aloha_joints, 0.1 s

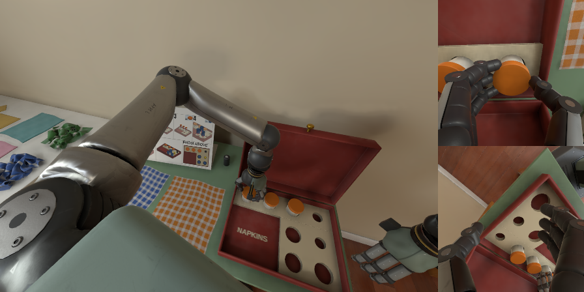R joints 122 55 -128 129 -70 6 7, 419 -277 170, 2 0 -100, -89 46 -1, 85, tips 0 -52 145, 23 50 147, 0 50 147, -23 50 147. L joints 97 24 -115 108 -67 -1 90, 464 100 72, 0 1 -100, -14 99 1, 51, tips 0 36 144, 23 -22 146, 0 -33 146, -23 -25 146. Torso joints 774. Base. Head 32 46. Camera 124 41 682, 59 37 -72, 52 -85 0
[1.689, 0.419, -2.005, 1.882, -1.177, -0.011, 1.573, 0.40, 0.000, 0.036, 0.144, 0.023, -0.022, 0.146, 0.000, -0.033, 0.146, -0.023, -0.025, 0.146, 2.135, 0.958, -2.235, 2.248, -1.222, 0.112, 0.118, 0.67, 0.000, -0.052, 0.145, 0.023, 0.050, 0.147, 0.000, 0.050, 0.147, -0.023, 0.050, 0.147, 0.774, 0.000, 0.000, 0.000, 0.551, 0.799]

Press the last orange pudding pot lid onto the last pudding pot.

[1.678, 0.418, -2.011, 1.875, -1.170, -0.020, 1.567, 0.29, 0.000, 0.000, 0.132, 0.023, -0.006, 0.140, 0.000, -0.013, 0.142, -0.023, -0.004, 0.140, 2.134, 0.957, -2.235, 2.245, -1.221, 0.113, 0.117, 0.67, 0.000, -0.052, 0.145, 0.023, 0.051, 0.147, 0.000, 0.051, 0.147, -0.023, 0.051, 0.147, 0.774, 0.000, 0.000, 0.000, 0.548, 0.798]
